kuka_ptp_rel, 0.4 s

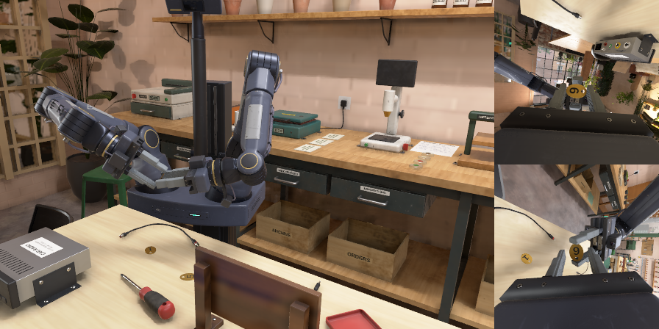R joints 11 54 57 76 -8 62 26, 481 97 191, -23 79 -57, -6 57 82, 44. L joints -5 27 -25 105 73 82 -128, 475 113 183, 19 -97 -17, 97 21 -12, 39. Torso joints 484. Camera 1319 574 516, -92 -27 -30, -28 96 1

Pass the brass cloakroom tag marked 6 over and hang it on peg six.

R: PTP_REL {A1 1.80, A2 -0.96, A3 1.67, A4 -1.06, A5 -0.20, A6 2.84, A7 0.23}
L: PTP_REL {A1 -0.08, A2 -0.37, A3 -0.24, A4 -0.12, A5 -0.18, A6 -0.48, A7 0.06}
L: GRIP(36.5)
SET_torso({t1 -1.4})
